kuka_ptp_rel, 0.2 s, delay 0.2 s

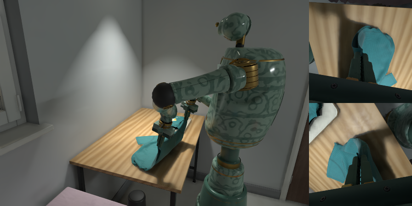R joints -13 -2 -6 136 109 146 60, 276 -239 202, 17 -13 -98, -85 48 -21, 4. L joints 81 32 -119 112 71 -70 9, 378 122 174, 21 -6 -98, 94 -27 22, 3. Torso joints 487. Base. Camera 165 1044 704, 25 -92 -30, -96 -26 2

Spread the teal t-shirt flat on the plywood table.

R: GRIP(6.2)
L: PTP_REL {A1 -0.12, A2 -0.01, A3 -0.03, A4 -0.09, A5 -0.14, A6 0.07, A7 -0.01}
L: GRIP(0.4)
